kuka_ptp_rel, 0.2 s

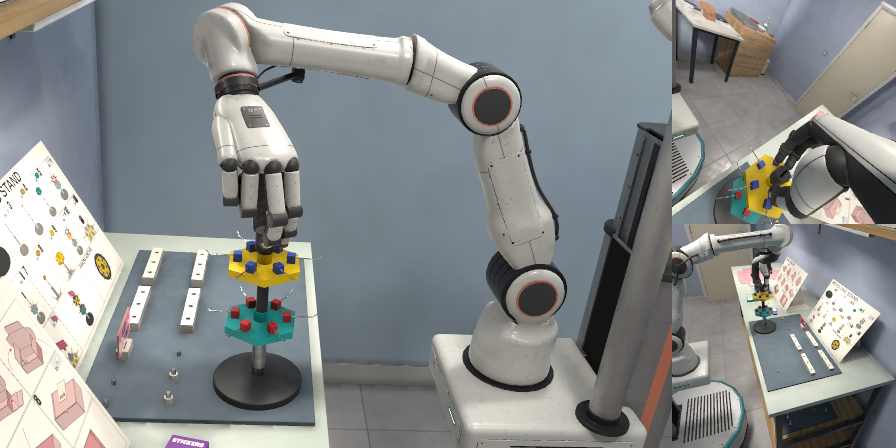R joints -2 16 70 -13 135 -153, 530 137 283, -2 2 -100, -37 93 3, 38, tips 21 37 177, 34 96 178, 9 96 178, -14 57 93, -30 55 84. Torso joints 334. Base. Camera 543 1111 721, -11 -91 -40, -99 8 9

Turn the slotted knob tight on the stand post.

GRIP(30.7)
SET_thumb({thumb_x 0.1, thumb_y 4.9, thumb_z 0.0})
SET_index({index_x 0.0, index_y -5.2, index_z 0.7})
SET_middle({middle_x 0.0, middle_y -4.5, middle_z 0.1})
